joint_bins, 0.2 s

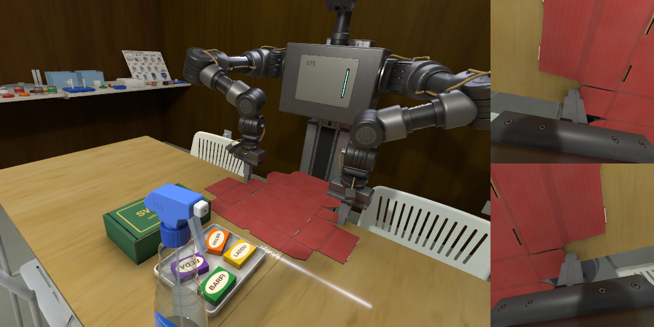R joints 90 18 -114 118 -69 -11 13, 405 -134 12, 0 0 -100, -8 -100 0, 0. L joints 92 32 -117 117 -66 -10 -13, 435 229 12, 0 0 -100, -8 -100 0, 0. Torso joints 665. Base. Camera 1119 316 457, -76 -50 -42, -57 82 7

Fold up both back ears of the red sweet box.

131 127 130 130 126 131 132 0 131 127 130 131 126 130 132 3 128 128 128 128
